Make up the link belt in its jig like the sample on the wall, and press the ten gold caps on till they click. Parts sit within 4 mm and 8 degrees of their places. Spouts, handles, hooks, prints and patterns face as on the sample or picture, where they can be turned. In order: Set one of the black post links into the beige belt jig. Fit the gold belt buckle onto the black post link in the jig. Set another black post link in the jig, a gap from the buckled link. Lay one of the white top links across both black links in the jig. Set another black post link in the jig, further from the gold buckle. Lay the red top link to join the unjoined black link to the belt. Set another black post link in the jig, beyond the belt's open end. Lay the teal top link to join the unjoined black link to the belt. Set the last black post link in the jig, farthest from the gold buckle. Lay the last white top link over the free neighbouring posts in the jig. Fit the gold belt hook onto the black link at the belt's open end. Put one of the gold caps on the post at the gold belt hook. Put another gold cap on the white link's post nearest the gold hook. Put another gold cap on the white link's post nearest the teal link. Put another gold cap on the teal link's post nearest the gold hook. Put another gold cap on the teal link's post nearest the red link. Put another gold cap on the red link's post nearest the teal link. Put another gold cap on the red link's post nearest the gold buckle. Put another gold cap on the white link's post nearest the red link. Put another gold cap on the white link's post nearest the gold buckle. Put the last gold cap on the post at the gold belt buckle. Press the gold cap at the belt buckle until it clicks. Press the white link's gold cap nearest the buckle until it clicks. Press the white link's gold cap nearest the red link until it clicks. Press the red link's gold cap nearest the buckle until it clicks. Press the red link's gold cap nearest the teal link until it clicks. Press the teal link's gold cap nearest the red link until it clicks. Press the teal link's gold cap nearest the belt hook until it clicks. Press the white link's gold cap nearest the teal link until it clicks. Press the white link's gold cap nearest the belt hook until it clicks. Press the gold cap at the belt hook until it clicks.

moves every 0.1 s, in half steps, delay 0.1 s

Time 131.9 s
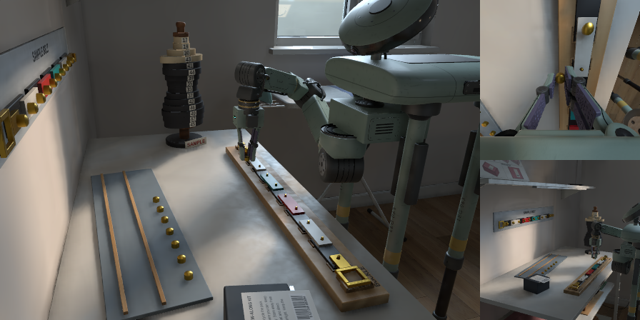C521 R510607535499600501596501527016e566575600

R529516511e550492498
R510516504e520496498
R503512502
R502506501
R500502500
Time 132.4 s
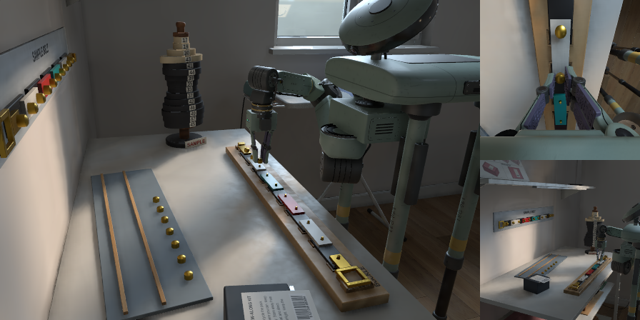C521 R518611539500600500596500527016e578575601

hold
hold
R500504500
R500508500500498500500
R500512500
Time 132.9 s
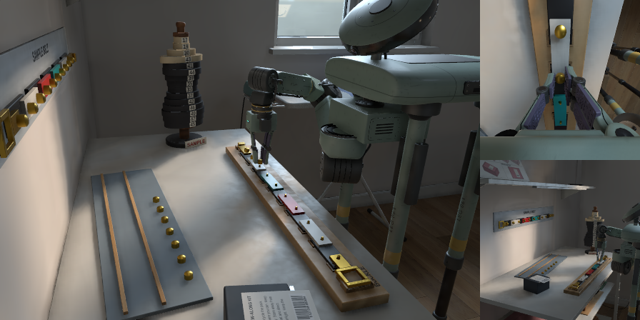C521 R518612539500600500596500527016e578575601

R500512500
R500512500
R500510500
hold
hold
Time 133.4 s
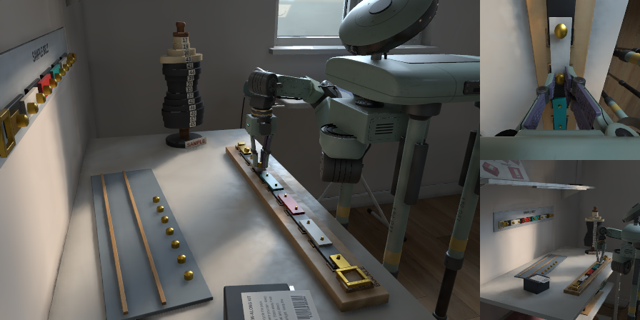C521 R518614539500600500596500528016e578576602

R500502500500500500511
hold
hold
hold
R500494500
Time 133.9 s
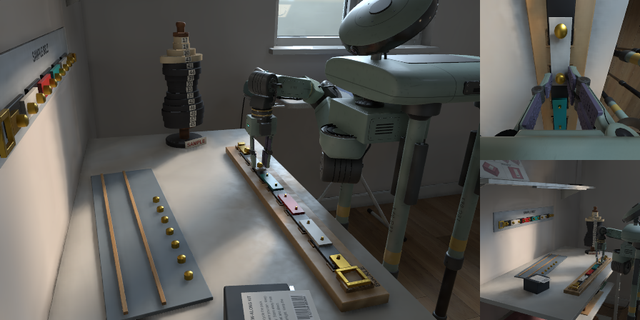C521 R518615539500600500596500528027e578577602

R500484500
R493474496
R483470489
R463472477e451470488
R438482459e410478486
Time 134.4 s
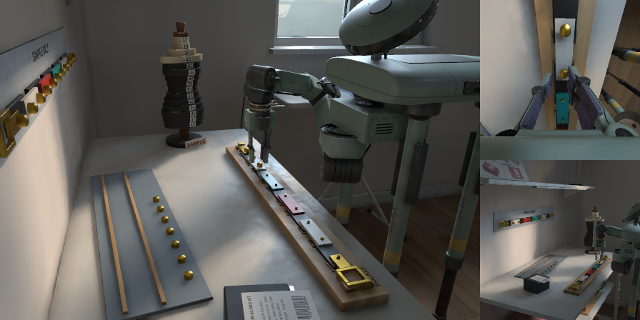C521 R516609537500600500596500528027e577574601

R415492444e375488481
R404498435e367492471
R402498434e371496462
R402500434e383494453
R399502435e396488444
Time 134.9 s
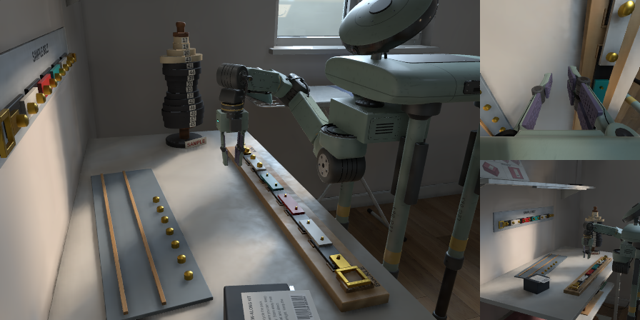C521 R493607522501600501596499528027e548570594

R401502436
R399500435499500502500
R398500434
R398504434
R401510436
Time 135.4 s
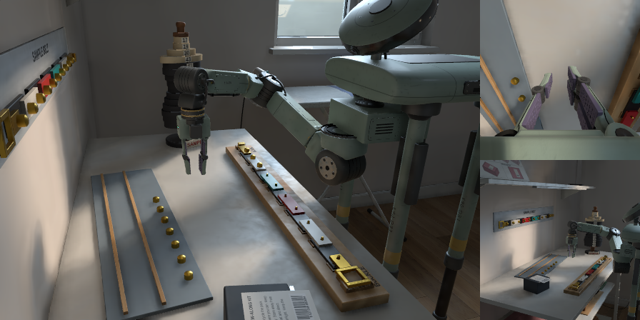C521 R468608505501600500596499528027e523566577

R404518438e428516427
R411528442
R427532454
R453530473
R479520489
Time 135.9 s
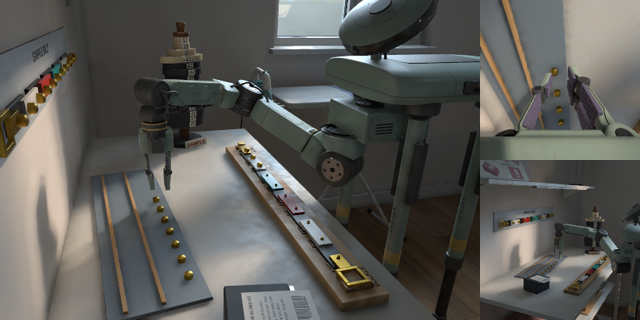C521 R446613491501600501596499528027e505569558

R492510497
R500504500
hold
hold
R500516500
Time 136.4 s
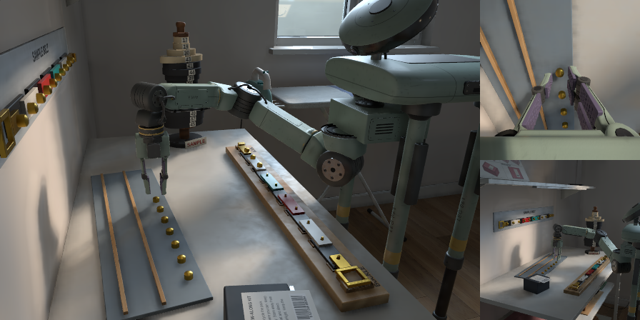C521 R445615490500600500596500528027e504570556

R500532500
R499534502
R499524502
R500512500
hold
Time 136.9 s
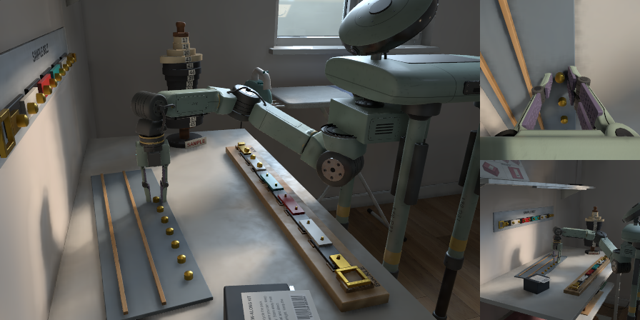C521 R445622490500600500596500528027e503573558

hold
R500500500500500500487
hold
hold
hold
hold
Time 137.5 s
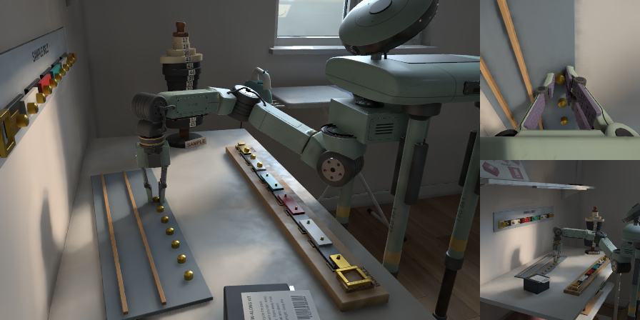C521 R445622490500600500596500528016e503573558

hold
R500478500
R502454501
R513436506
R529438511
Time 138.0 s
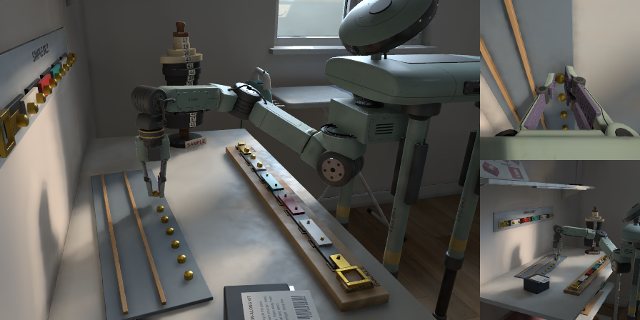C521 R445616490500600500596500528016e504571557

R557454522
R581474532
R598490540e558490569
R604496541e562498571
R607500541
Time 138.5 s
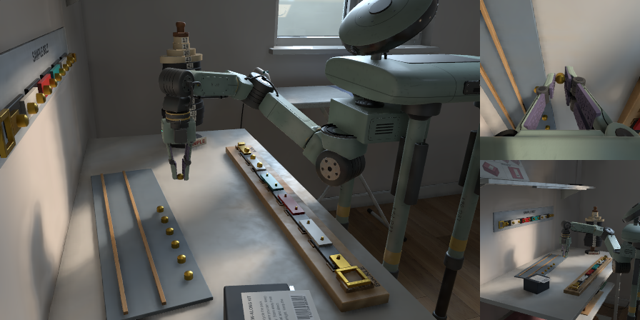C521 R463607498499600500596501528016e514565567

R608502542
R608502542
R607502543e563522561
R606500542e559532556
R606500542e566530553
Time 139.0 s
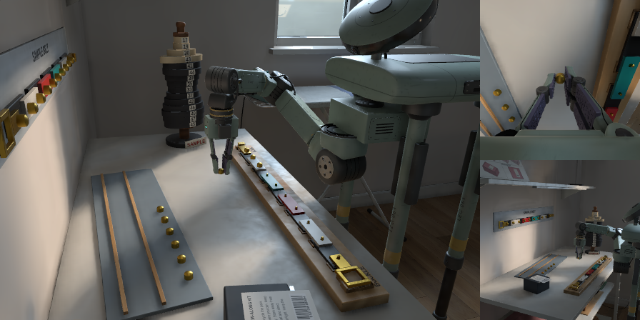C521 R491607509499600500596501528016e532566584

R608502542e575524549
R607502541e578524544
R596506539e583520537
R583510533e581514529
R557514522e554514519
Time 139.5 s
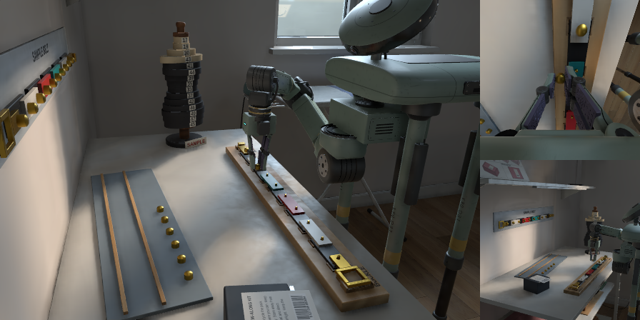C521 R517608519499600500596501528016e552573597

R529516511
R510516504
R502512501
R500506500
hold
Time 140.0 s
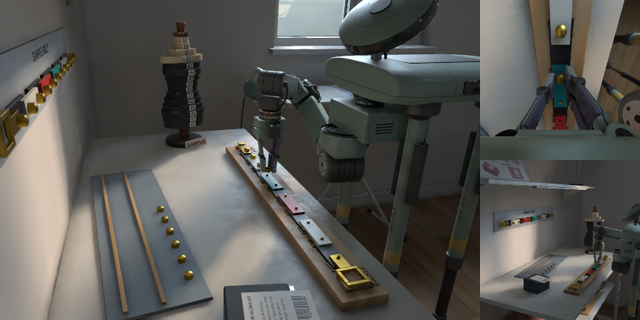C521 R523611521500600500596500528016e559576600

hold
R500504500
R500508500
R500512500e509498501
R500512500e519490500
R500510500e523484498
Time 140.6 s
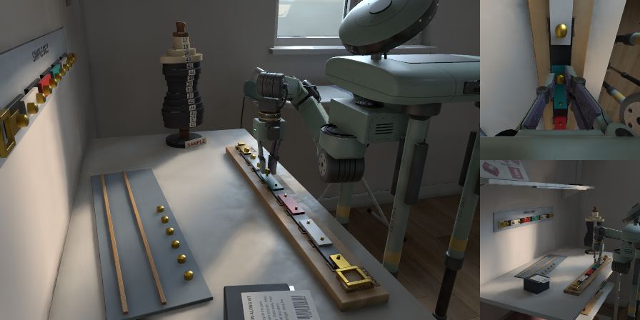C521 R523613521500600500596500528016e560576600

R500508500e520484498
R500506500e512492500
hold
hold
R500502500500500500511
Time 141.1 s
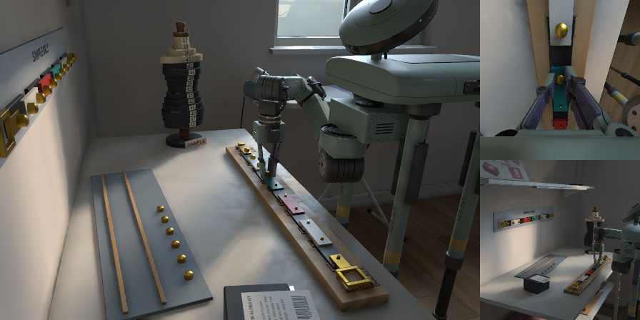C521 R523615521500600500596500528016e563573599

hold
hold
hold
hold
hold
